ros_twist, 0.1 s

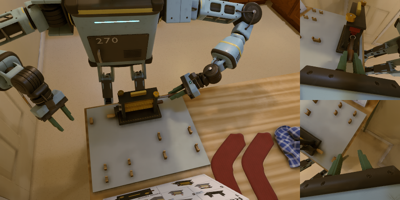R 436 -225 179, 26 33 -91, 78 -63 0, 44. L 291 227 105, 9 -84 -53, -99 -11 0, 17. Base. Camera 867 11 872, -59 11 -80, 13 99 4

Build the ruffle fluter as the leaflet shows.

right_twist: {linear: {x: 0.000, y: 0.000, z: 0.000}, angular: {x: 0.00, y: 0.00, z: 0.00}}
right_gripper: {position: 0.044}
left_twist: {linear: {x: 0.012, y: -0.125, z: 0.001}, angular: {x: 0.00, y: 0.00, z: 0.00}}
left_gripper: {position: 0.000}
cmd_vel: {linear: {x: 0.000, y: 0.000}, angular: {z: 0.00}}
